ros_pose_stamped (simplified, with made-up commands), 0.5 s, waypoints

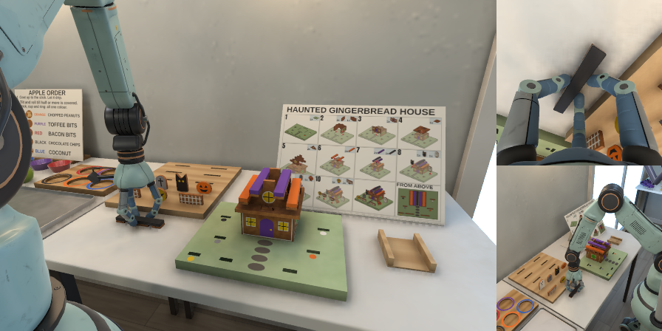R 374 153 16, -7 -1 -100, 100 0 -7, 28, tips 0 -24 146, 18 11 145, -19 11 145. Base. Camera -130 -293 373, 90 27 -34, 28 -96 -2
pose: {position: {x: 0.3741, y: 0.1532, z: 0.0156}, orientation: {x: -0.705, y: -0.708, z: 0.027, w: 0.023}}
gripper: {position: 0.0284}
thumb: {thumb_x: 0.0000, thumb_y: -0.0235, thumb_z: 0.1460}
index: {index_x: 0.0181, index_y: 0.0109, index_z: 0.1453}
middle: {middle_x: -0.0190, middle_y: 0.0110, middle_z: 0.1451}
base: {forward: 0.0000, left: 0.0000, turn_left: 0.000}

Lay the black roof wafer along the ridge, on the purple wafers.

pose: {position: {x: 0.3767, y: 0.1355, z: 0.0480}, orientation: {x: -0.734, y: -0.678, z: 0.026, w: 0.024}}
gripper: {position: 0.0134}
thumb: {thumb_x: 0.0000, thumb_y: -0.0209, thumb_z: 0.1453}
index: {index_x: 0.0158, index_y: 0.0090, index_z: 0.1445}
middle: {middle_x: -0.0176, middle_y: 0.0099, middle_z: 0.1444}
